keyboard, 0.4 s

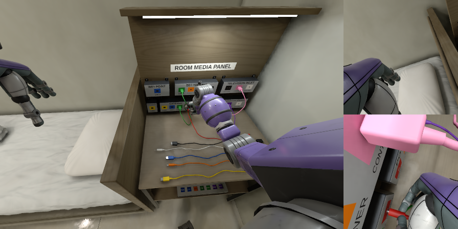R 99 513 545, -66 65 37, 71 71 2, 0, tips 15 36 107, 18 56 110, 7 46 62, -10 43 56. L -321 189 217, 0 100 0, 45 0 -89, 96, tips 15 12 123, 21 -106 124, 4 -106 125, -13 -107 122. Base. Head -27 46. Camera 1377, 0 72 70, 100 0 0

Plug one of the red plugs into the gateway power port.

R> r2 w2
